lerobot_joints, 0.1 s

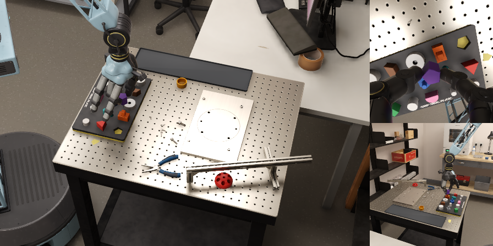R joints 48 25 16 124 -16 33 128, 490 -296 985, -2 -2 -100, -84 -55 3, 24, tips 0 -26 176, 30 113 167, 0 22 178, -30 106 170. Torso joints 557. Base. Camera 283 -1594 2383, 20 61 -76, 95 -30 1
{"j1.pos": 47.5, "j2.pos": 25.4, "j3.pos": 16.4, "j4.pos": 124.1, "j5.pos": -16.3, "j6.pos": 32.9, "j7.pos": 128.0, "grip.pos": 16, "thumb_x.pos": 0.0, "thumb_y.pos": -25.8, "thumb_z.pos": 176.1, "index_x.pos": 30.3, "index_y.pos": 113.0, "index_z.pos": 166.8, "middle_x.pos": 0.0, "middle_y.pos": 22.0, "middle_z.pos": 178.3, "ring_x.pos": -30.3, "ring_y.pos": 105.5, "ring_z.pos": 170.5, "t1.pos": 557.3, "forward.pos": 0.0, "left.pos": 0.0, "turn_left.pos": 0.0}

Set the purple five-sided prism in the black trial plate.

{"j1.pos": 49.5, "j2.pos": 25.9, "j3.pos": 12.3, "j4.pos": 122.7, "j5.pos": -13.6, "j6.pos": 33.5, "j7.pos": 138.9, "grip.pos": 6, "thumb_x.pos": 0.0, "thumb_y.pos": -20.4, "thumb_z.pos": 174.3, "index_x.pos": 30.3, "index_y.pos": 113.8, "index_z.pos": 166.5, "middle_x.pos": 0.0, "middle_y.pos": 15.3, "middle_z.pos": 176.0, "ring_x.pos": -30.3, "ring_y.pos": 105.6, "ring_z.pos": 170.4, "t1.pos": 557.7, "forward.pos": 0.0, "left.pos": -0.1, "turn_left.pos": 0.0}
